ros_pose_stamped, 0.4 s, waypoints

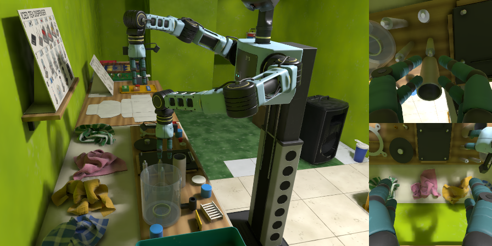R 569 -34 1201, 0 0 -100, 0 100 0, 112, tips 19 -66 131, 19 66 131, -19 66 131, -19 -66 131. L 491 148 942, 0 0 -100, -19 -98 0, 24, tips 19 20 131, 19 -20 130, -19 -20 130, -19 20 130. Base. Camera 640 1082 1484, -21 -89 -40, -97 23 2
right_pose: {position: {x: 0.5693, y: -0.0342, z: 1.2008}, orientation: {x: 0.000, y: -1.000, z: 0.001, w: 0.001}}
right_gripper: {position: 0.1117}
right_thumb: {thumb_x: 0.0186, thumb_y: -0.0658, thumb_z: 0.1312}
right_index: {index_x: 0.0186, index_y: 0.0657, index_z: 0.1312}
right_middle: {middle_x: -0.0186, middle_y: 0.0657, middle_z: 0.1312}
right_ring: {ring_x: -0.0186, ring_y: -0.0657, ring_z: 0.1312}
left_pose: {position: {x: 0.4911, y: 0.1480, z: 0.9421}, orientation: {x: -0.996, y: 0.095, z: -0.001, w: 0.000}}
left_gripper: {position: 0.0238}
left_thumb: {thumb_x: 0.0186, thumb_y: 0.0195, thumb_z: 0.1306}
left_index: {index_x: 0.0186, index_y: -0.0204, index_z: 0.1304}
left_middle: {middle_x: -0.0186, middle_y: -0.0204, middle_z: 0.1304}
left_ring: {ring_x: -0.0186, ring_y: 0.0204, ring_z: 0.1304}
base: {forward: 0.0000, left: 0.0000, turn_left: 0.000}

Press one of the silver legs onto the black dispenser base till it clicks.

right_pose: {position: {x: 0.5692, y: -0.0332, z: 1.2005}, orientation: {x: 0.000, y: -1.000, z: 0.001, w: 0.000}}
left_pose: {position: {x: 0.4908, y: 0.1488, z: 0.9304}, orientation: {x: -0.996, y: 0.090, z: 0.002, w: 0.000}}
left_gripper: {position: 0.0278}
left_thumb: {thumb_x: 0.0186, thumb_y: 0.0219, thumb_z: 0.1313}
left_index: {index_x: 0.0186, index_y: -0.0222, index_z: 0.1312}
left_middle: {middle_x: -0.0186, middle_y: -0.0222, middle_z: 0.1312}
left_ring: {ring_x: -0.0186, ring_y: 0.0221, ring_z: 0.1312}
base: {forward: 0.0004, left: 0.0008, turn_left: 0.000}
